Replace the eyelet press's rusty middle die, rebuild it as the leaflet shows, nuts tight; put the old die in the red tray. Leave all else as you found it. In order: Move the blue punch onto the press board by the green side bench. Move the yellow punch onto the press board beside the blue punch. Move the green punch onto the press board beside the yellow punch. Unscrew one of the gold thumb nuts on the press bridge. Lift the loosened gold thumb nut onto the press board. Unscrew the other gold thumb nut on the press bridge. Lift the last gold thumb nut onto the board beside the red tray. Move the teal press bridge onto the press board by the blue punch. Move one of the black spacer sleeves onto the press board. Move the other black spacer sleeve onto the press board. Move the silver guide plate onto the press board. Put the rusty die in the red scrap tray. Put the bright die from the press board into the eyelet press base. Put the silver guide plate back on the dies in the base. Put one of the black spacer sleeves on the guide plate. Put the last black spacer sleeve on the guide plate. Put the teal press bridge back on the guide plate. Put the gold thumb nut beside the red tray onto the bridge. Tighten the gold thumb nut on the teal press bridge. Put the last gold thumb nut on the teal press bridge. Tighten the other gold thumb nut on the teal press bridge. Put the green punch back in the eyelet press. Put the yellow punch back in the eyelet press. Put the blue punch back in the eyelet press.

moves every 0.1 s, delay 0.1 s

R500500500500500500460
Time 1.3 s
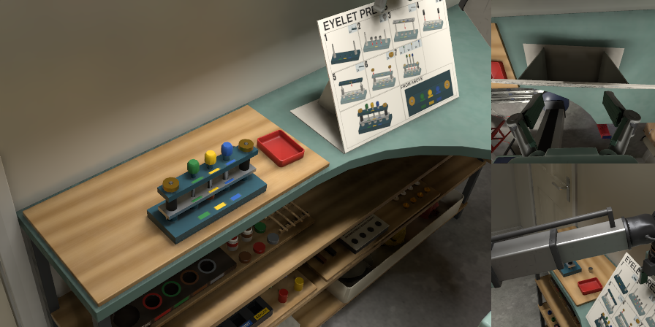C542 R592646552500600500575500567096e599595529

R499496499500498501460
R497489497501496501460
R490482489503491503460
R480478478504486504464
R471478467505482506500
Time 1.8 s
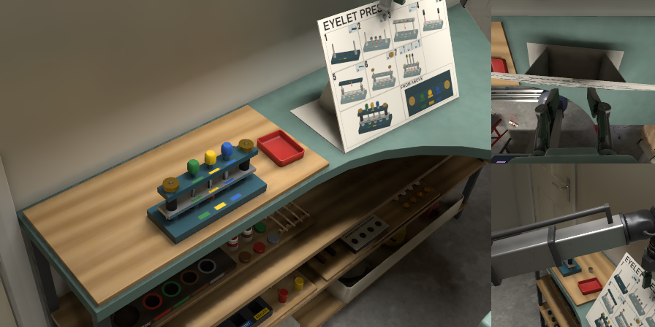C542 R590643551498600502570500571046e599593528

R464481460505479507500
R461485456505478508500
R459489455505477509500
R458492454504477509500
R457495453503477509500
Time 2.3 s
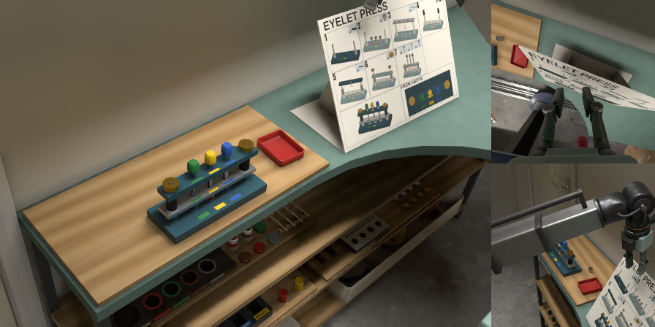C542 R574636535487599507546500589033e592587511

R457497453503477510500
R457499452502477510500
R458500452502477510500
R458501452501477510500
R458503452500477510500
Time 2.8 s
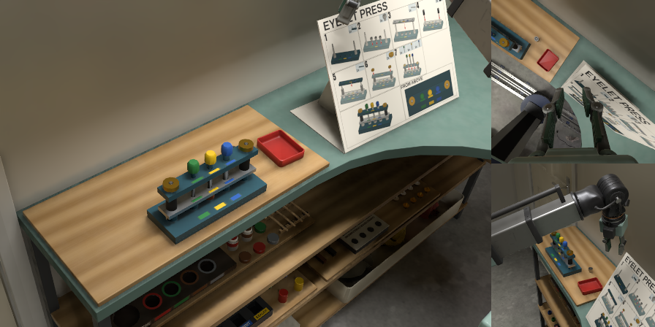C542 R556635516472596505515500599033e584588494

R458504452499477510500
R458505452499477510500
R458506452498477510500
R458507452498477510500
R459509453497477510500
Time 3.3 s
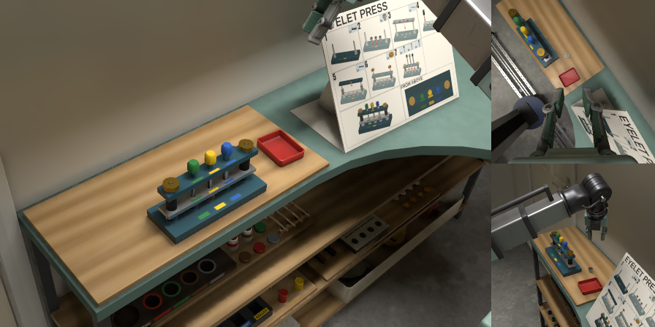C542 R538637497460591493483500598033e575592482

R459511453496477510500
R460512452496477509500
R460514453495478509500
R460516453495477509500
R461520454494477509500
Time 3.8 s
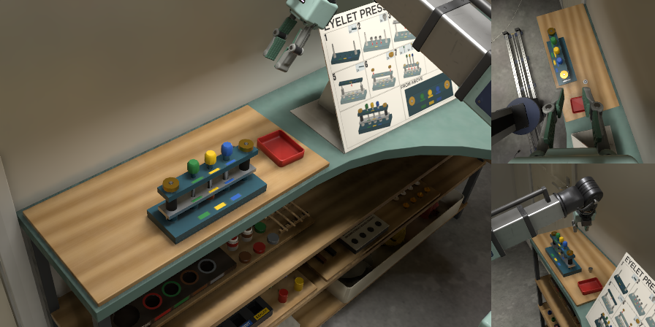C542 R521642478453585475452500588033e564599475

R462523455493477508500
R465528458493478507500
R469533463493479506500
R477533472494482506500
R486529482495485505500
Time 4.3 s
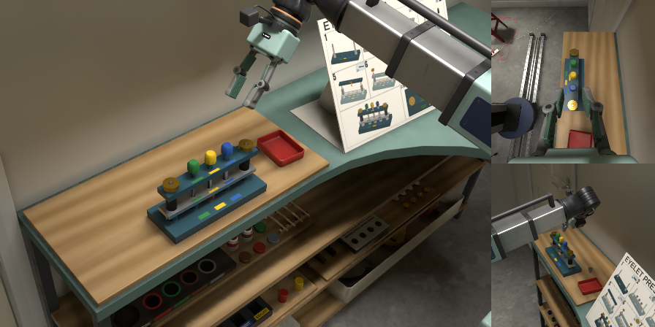C542 R505652461456577453427500569033e550611471

R493521491497490503500
hold
R499505499
hold
hold
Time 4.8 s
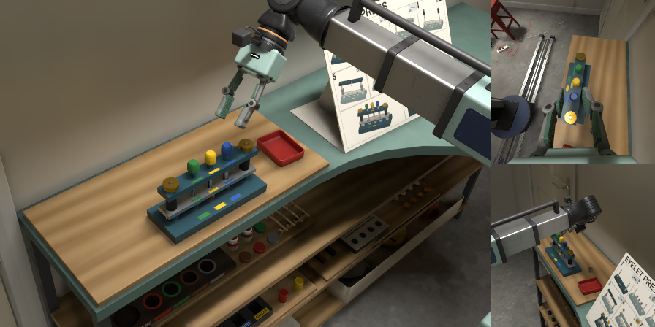C542 R503659458459573446420500560033e544620472

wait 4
R500508500
R499518499
R499534499499501500500
R499544499
R500543500
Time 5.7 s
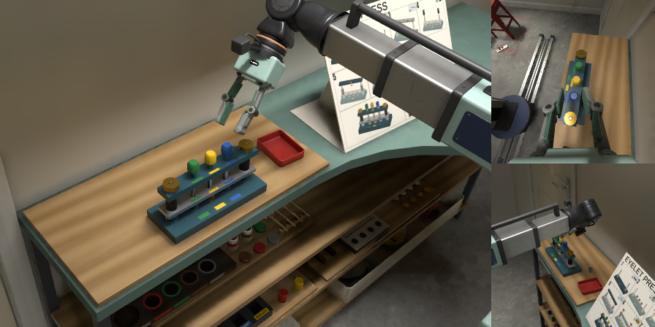C542 R502664458459573446420500560033e544624472

R500535500
R500522500
R500511500
hold
hold
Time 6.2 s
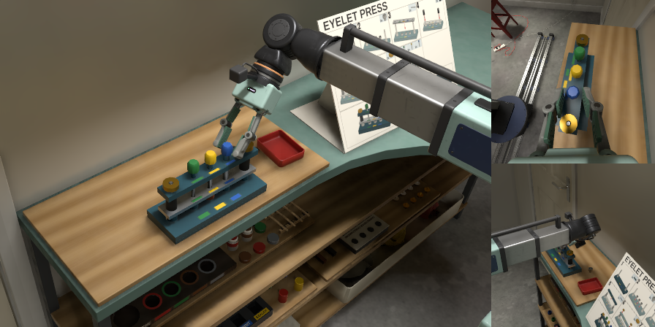C542 R502677458458573445420500561033e544636472

hold
R500500500500500500482
hold
hold
hold
hold
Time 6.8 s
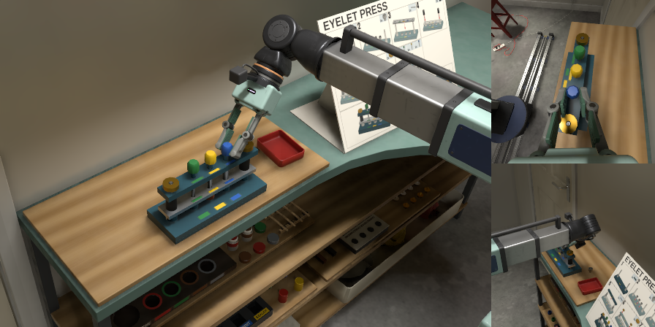C542 R502677458459573445421500561021e544636472

hold
R500498500
R500491500500500500490
R500480500
R500467500
R500457500
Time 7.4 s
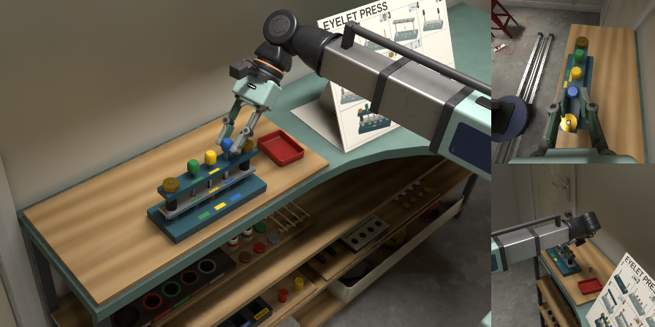C542 R502674458459573446421500561021e544634472

R500455499501500499500
R499458499503500498500
R494464496508499494500
R488469493513499491500
R479477487517499488500
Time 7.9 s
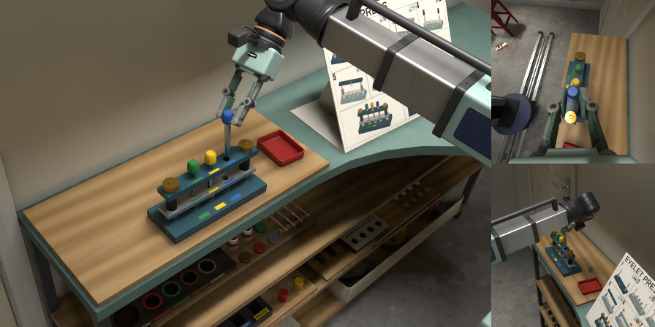C542 R501657457462577449420500560021e543618470

R473486482520499486500
R468494479521499486500
R466500478521499486500
R466505478521499486500
R466508478522499486500
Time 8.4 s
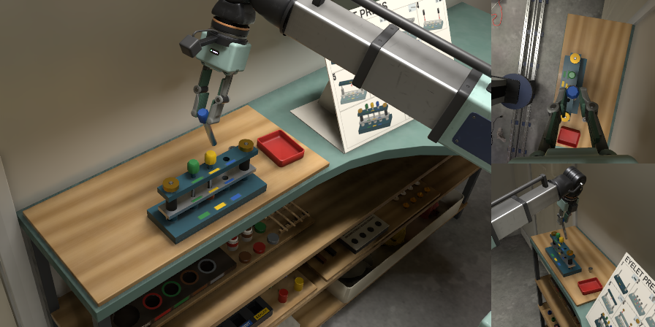C542 R490653450480594472419500559021e524605455

R466510478522499486500
R466512478522498486500
R467514479521498486500
R468516480521499486500
R468517480522499486500
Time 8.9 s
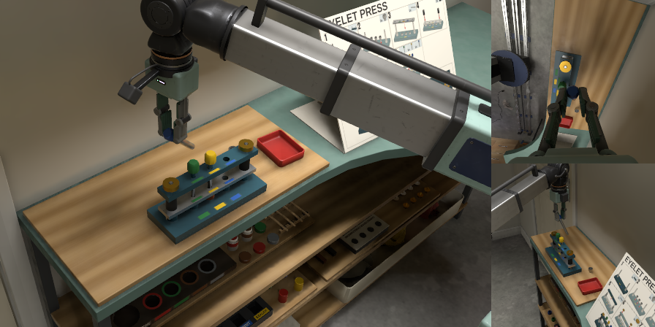C542 R476658442502600502418500558021e500605435

R468517480522499486500
R469518480522499486500
R469520480522499486500
R470521480522499487500
R470522481522498487500
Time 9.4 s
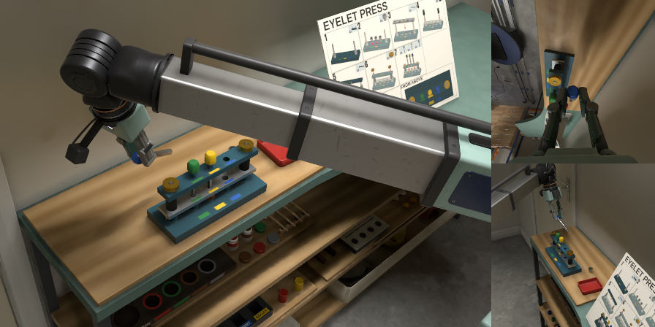C542 R463666435522592531418501557021e477614414

R472522482522498487500
R472524482520499487500
R471528481516499490500
R468534479511500494500
R466543477
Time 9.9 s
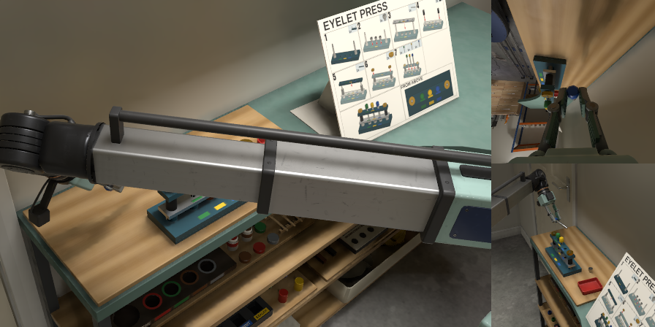C542 R450676428537575555417500555021e456631395

R466552477502500499500
R471557481
R478557485
R487546491
R494532496
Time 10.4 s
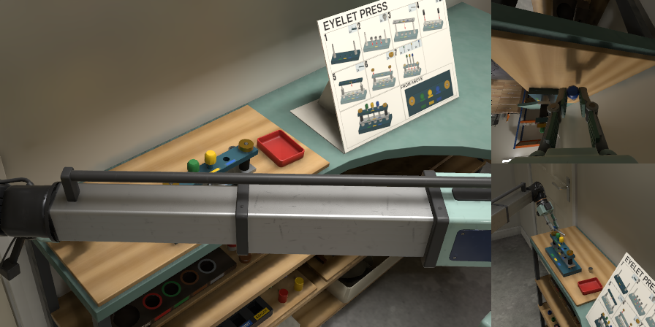C542 R438697420538573557417500555021e442651387

R498518499
R500508499
hold
hold
R500501500500500500510
R500501500500500500505
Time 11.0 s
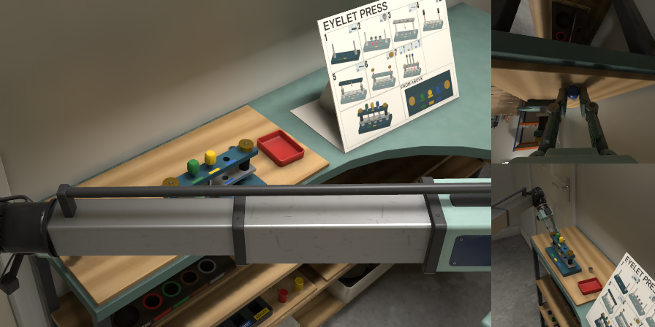C542 R437703419538573557417500555021e441659386

hold
hold
hold
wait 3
R500498500
R500492500
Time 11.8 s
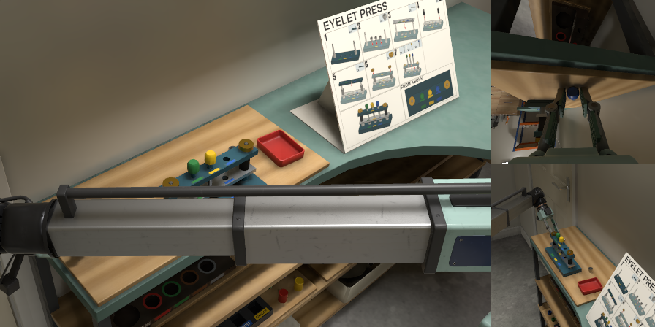C542 R437703419538573557417500555026e441659386

R500483500
R501475500497500502500
R502468501493500504500
R506464503488500507500
R511461506484501510500
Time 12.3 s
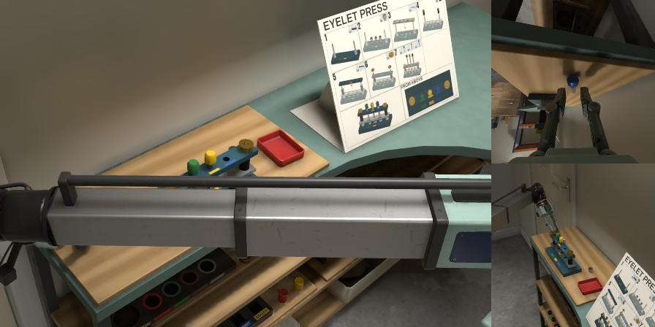C542 R437696419536575555417500555026e442651387

R517461510481501512500
R522463513480501513500
R527467516479501513500
R530470517479501513500
R532472519479501513500
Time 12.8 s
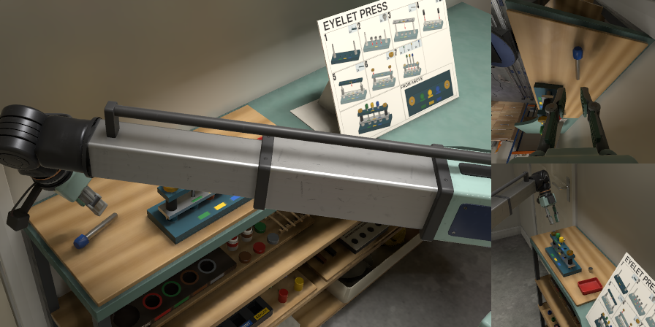C542 R444681423523591534417500556026e456630401

R534475520479501513500
R535478521479501513500
R536480522479501513500
R537482522479501514500
R537484523480501514500
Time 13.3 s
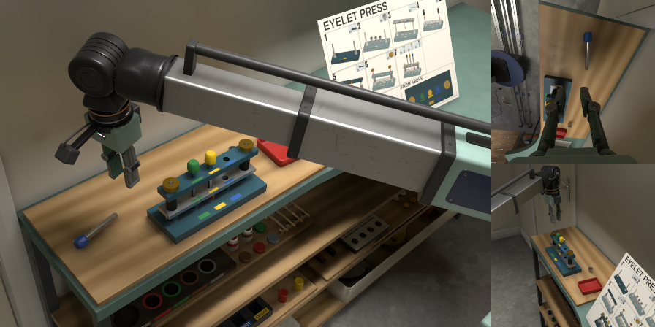C542 R459671431504600506418500557026e480617421

R538485523480501514500
R538487523480501514500
R539489523479501513500
R539491524479501513500
R539493524479501514500
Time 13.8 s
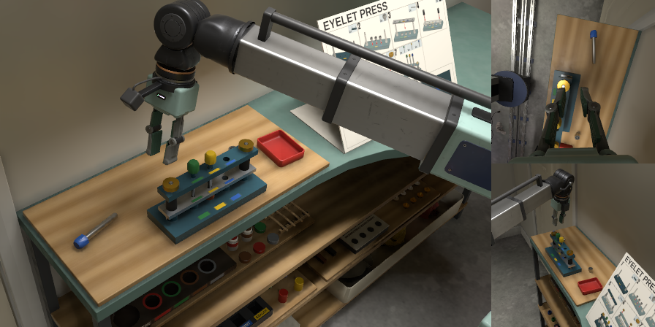C542 R474665440484596478419500559026e506614442

R539496524480501514500
R538500523481501514500
R535505521482501513500
R527508516485501510500
R517511511489501507500
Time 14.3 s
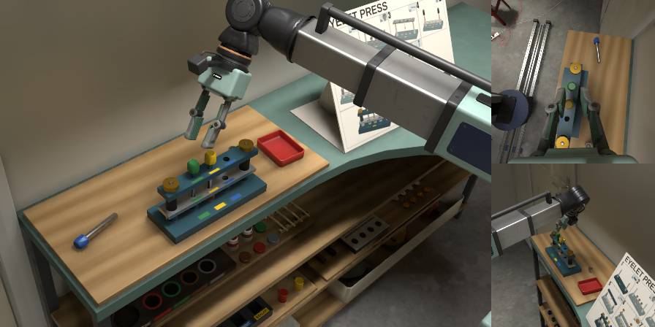C542 R490664449465581453420500560026e530620461

R509508506493500504500
hold
R501502501499500501500
hold
hold
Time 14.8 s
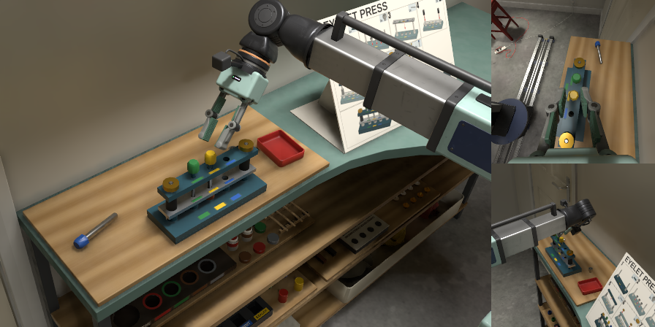C542 R495667451459573446420500560026e537626466

hold
hold
R500505500500500500506
R500511500
R500520500
R500525500
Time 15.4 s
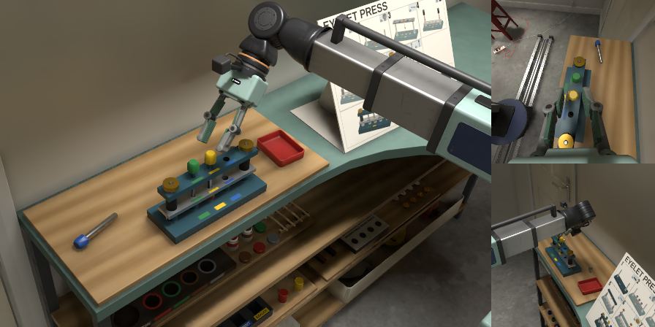C542 R495669451459573446420500560032e538628466

R500525500
R500521500
hold
hold
R500502500
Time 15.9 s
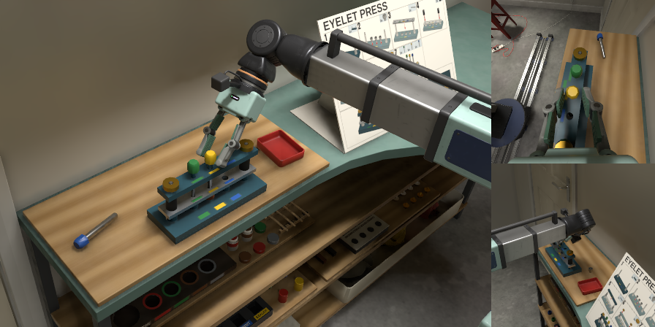C542 R495677451459573446420500560032e538635466

hold
hold
R500500500500500500482
hold
hold
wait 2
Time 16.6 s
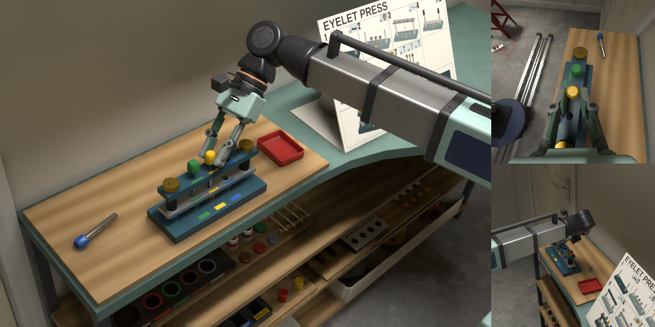C542 R495677451459573446420500560021e538636466

hold
R500495500
R500487500500500500490
R500475500
R500462500
R500456500500500499500
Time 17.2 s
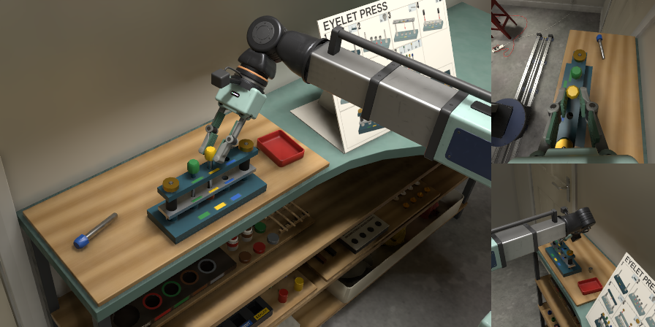C542 R495674451459573446420500560021e538633466

R500455500501500498500
R499459499505499496500
R497463498511499493500
R493467494516499490500
R487471489518499487500
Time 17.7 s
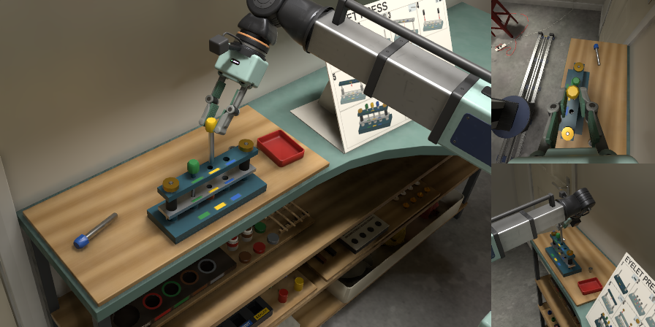C542 R495657451462578450420500560021e535616464

R480478483520499486500
R475487479520499486500
R473496477521499486500
R472503476521499486500
R473509476521499486500
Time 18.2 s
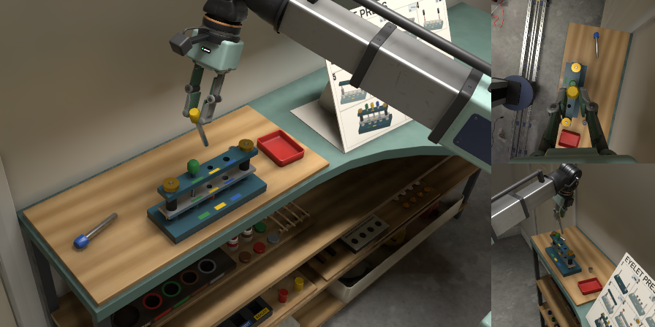C542 R487649445480594472419500559021e519601449

R473513476521499486500
R474516477521499486500
R474518478521499487500
R475520479521498487500
R475521479521498487500
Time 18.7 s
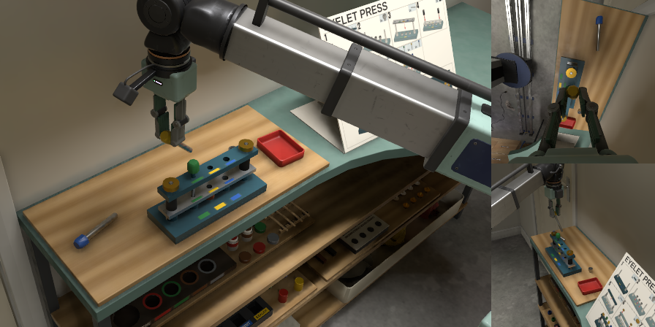C542 R475654436501600501418501558021e498602428

R476522479522499486500
R476523480522499486500
R478524481522499486500
R478525481521499487500
R479526482521499487500
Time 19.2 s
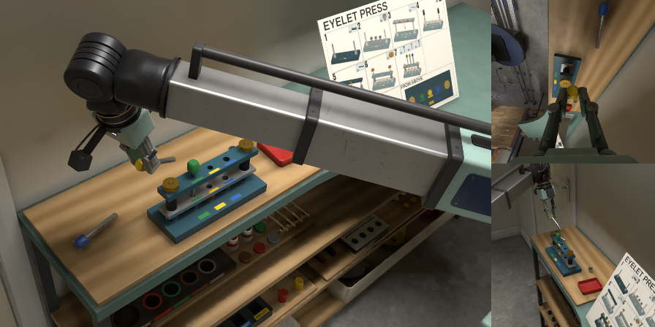C542 R465664428521593530417501556021e478614407

R480525482521498488500
R480528482518499489500
R479533481514499492500
R476542479509499495500
R475552477
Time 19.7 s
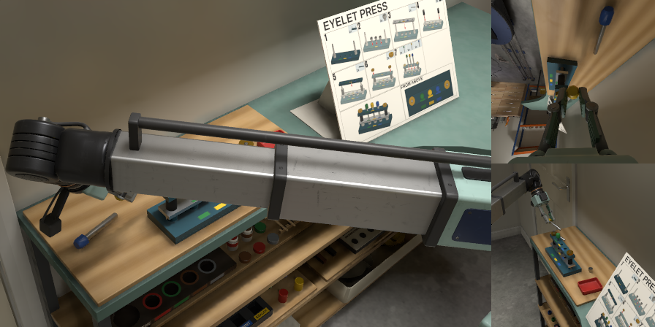C542 R457675421536577553417500555021e461632389

R476558479
R481559483
R487551489500500500500
R494539493
R498524497
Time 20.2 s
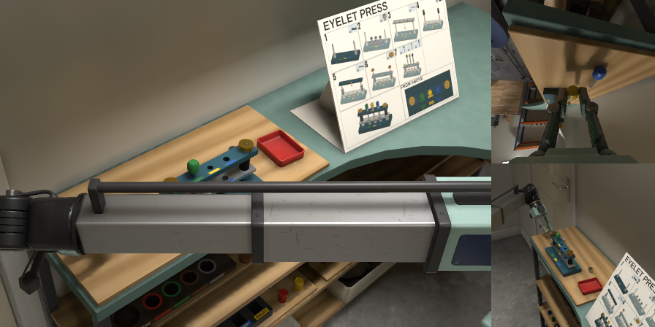C542 R448697414537573557416500555021e451653381

R500512499
hold
hold
hold
R500501500499500500510
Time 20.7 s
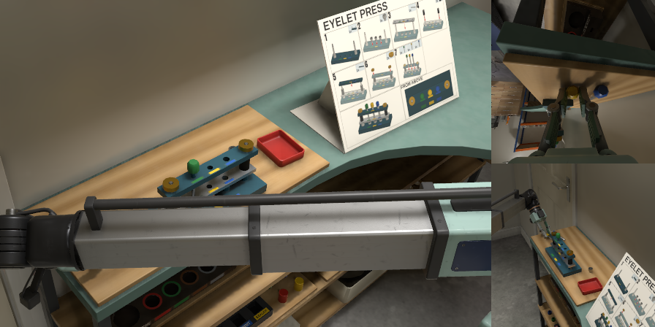C542 R447703413537573557416500555021e451658380

R500501500499500500505
hold
hold
hold
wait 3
R500495500
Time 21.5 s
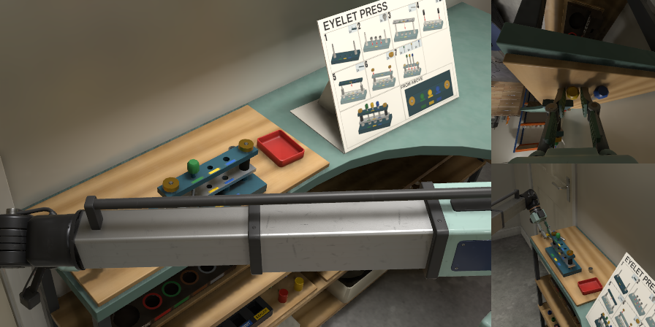C542 R447703413537574557416500555026e451658380

R500487500
R500479500499500501500
R500474500496501502500
R501471502492501505500
R504468504487501508500
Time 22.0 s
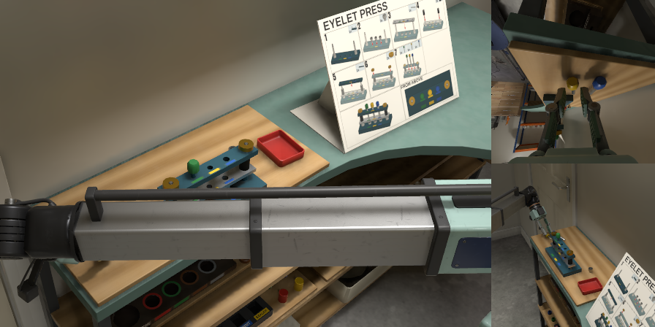C542 R447698413537575555416500555026e451653381

R508466507483501511500
R512466509480501512500
R515468513479501513500
R518471515479501513500
R520473517479501513500
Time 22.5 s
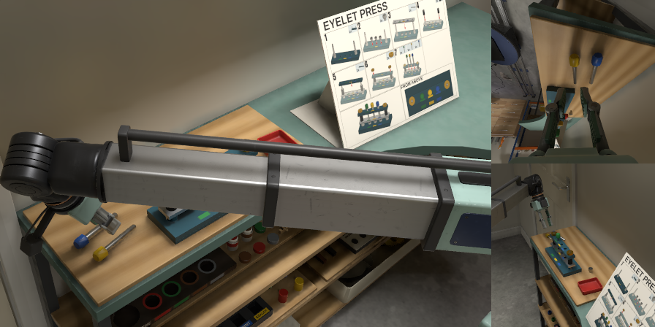C542 R450685416525590536417501556026e461634393

R522475518479501513500
R524477519479501514500
R525479521479502514500
R526481522479502514500
R525482522480501513500
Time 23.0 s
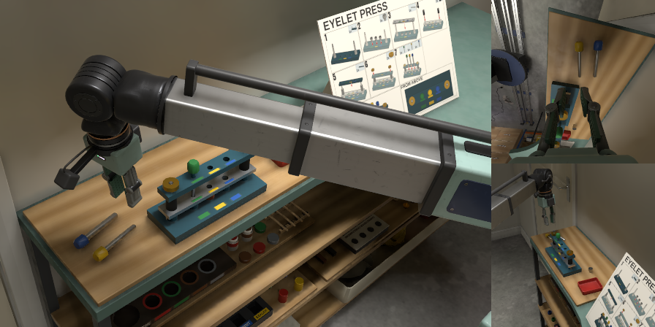C542 R460675423506599508418500557026e481620413

R526484522480501513500
R527485523480501514500
R528486524479501514500
R528488524479501514500
R528490524479501514500
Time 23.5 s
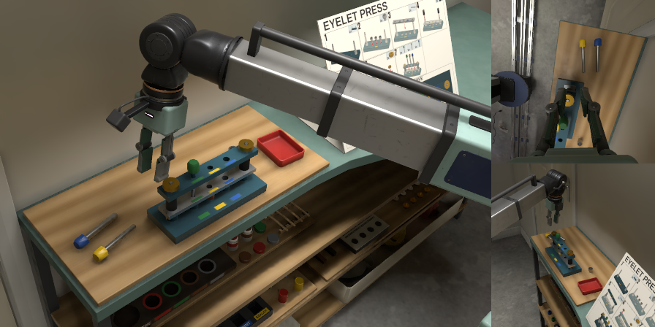C542 R471668432486597480419500558026e502616434

R529492524480502514500
R529495524480502514500
R527499523481501513500
R523503520483501512500
R516506515487501509500
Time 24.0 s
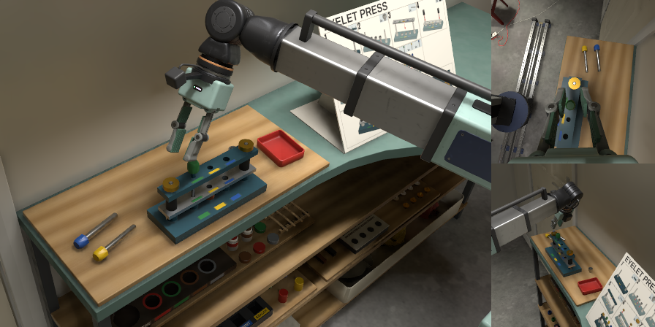C542 R483665441467583455420500560026e523620453

R510507509491501506500
hold
hold
hold
hold
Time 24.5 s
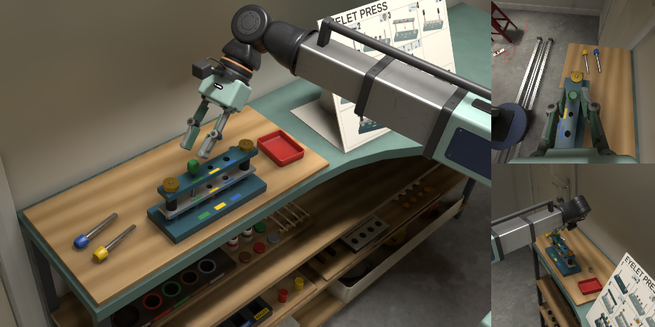C542 R487667445459573446421500561026e531627461

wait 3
R500505500500499501506
R501511500
R501519500
R500524500
R500524499
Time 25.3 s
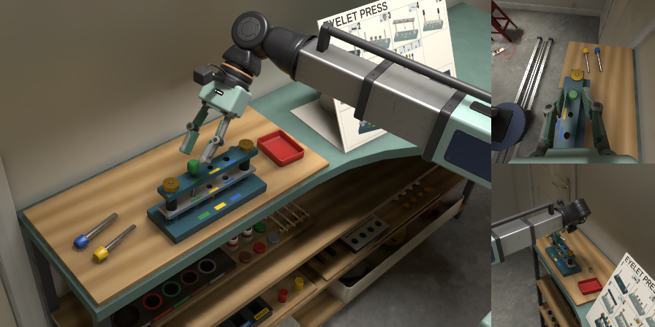C542 R488671445459573445420500560032e531629461

R500520500
R500513500
hold
hold
hold
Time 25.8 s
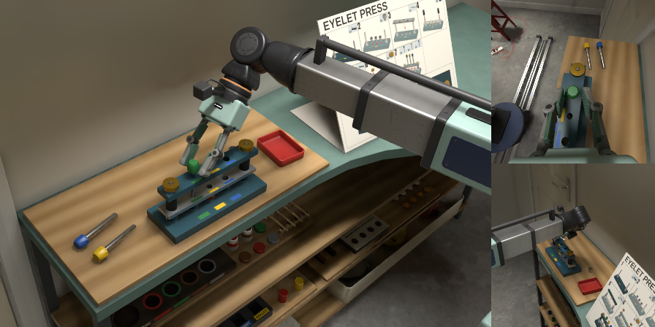C542 R487677445459573445420500560032e531636461

hold
R500500500500500500482
hold
hold
hold
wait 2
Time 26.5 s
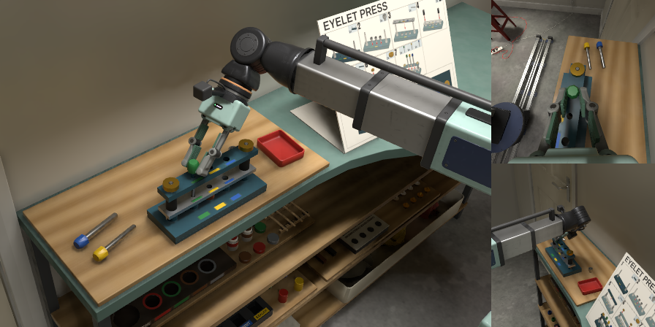C542 R487678445459573445420500560021e531636461

R500495500
R500487500500500500490
R500474500
R500463500
R500454499
R499449498
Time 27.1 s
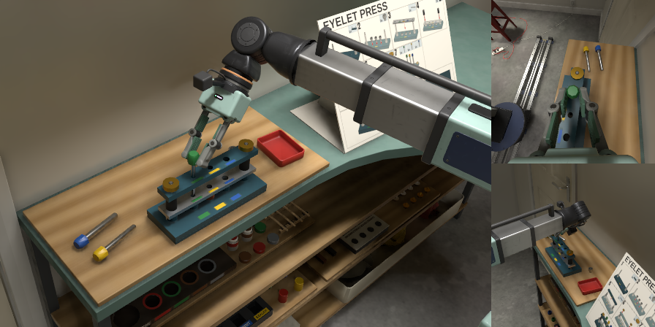C542 R487671445459573446420500560021e531630461

R494451492
R487459483
R478475471
R470492460
R469505459501500499500
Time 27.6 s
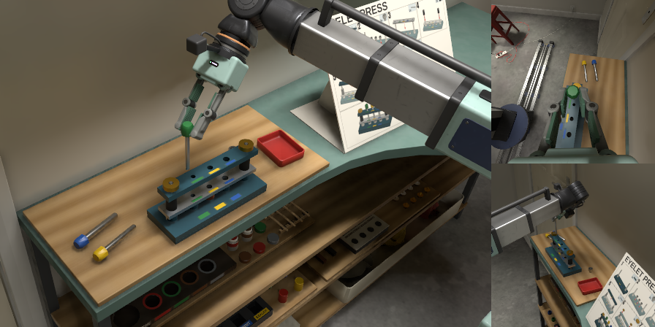C542 R484653440459573446420500560021e528615457

R473512464505499496500
R479515472510499493500
R483518476514499490500
R484519478518499488500
R485520479520499487500
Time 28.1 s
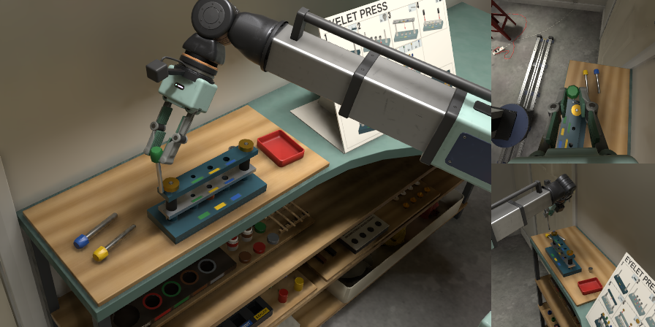C542 R473657427465580452419500559021e515615443

R485521480521499487500
R485522481521499486500
R486524482521499486500
R486525483521499486500
R487525483521499486500
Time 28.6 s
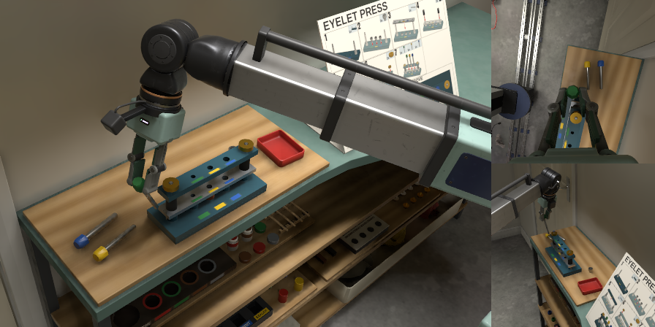C542 R466666419483596476419500558021e499615425

R488525484521499487500
R489526484521499487500
R489527486521499487500
R490528487522499486500
R490529488522499486500
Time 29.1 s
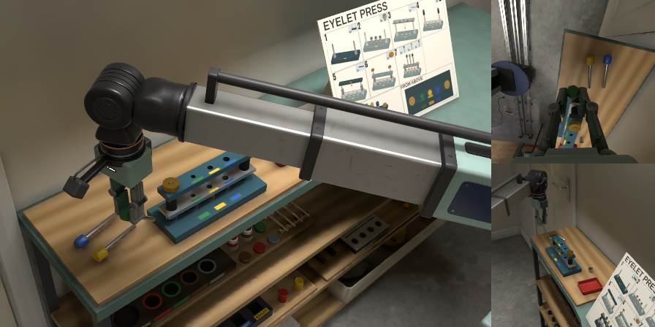C542 R461677412503600505418500557021e484622405

R492530488522499487500
R492530490521499487500
R494531492521499487500
R495531493521499487500
R496531495521499487500
